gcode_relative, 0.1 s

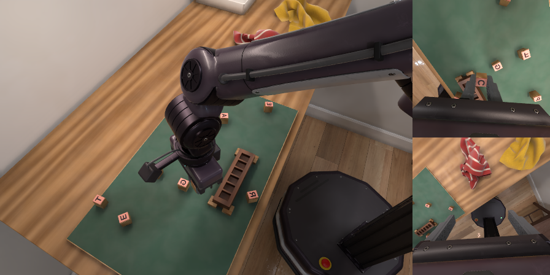R 438 70 341, 0 0 -100, 0 -100 0, 110. L 223 581 94, 0 0 -100, 100 0 0, 21. Base. Camera 5 696 604, 49 -31 -82, -53 -85 0

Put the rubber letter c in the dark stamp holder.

T2 G91 G1 X1.1 Y-11.0 Z0.2 A0.0 B0.1 C-10.5 S12.5
